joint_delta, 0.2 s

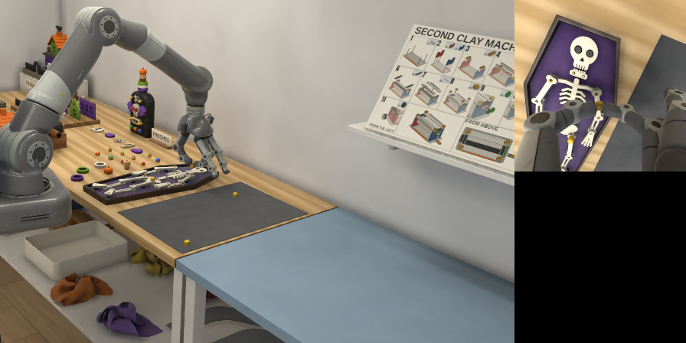R joints -25 35 -11 89 -11 67 57, 631 176 63, -1 -1 -100, 45 -89 0, 7, tips 0 -17 158, 30 111 168, 0 14 160, -30 111 167. Torso joints 646. Base. Camera -275 -1666 786, 50 80 -34, 86 -51 7

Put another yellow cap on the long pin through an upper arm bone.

R498514504501512478509493t500502499i500500500m500497498r500500500 B500500500
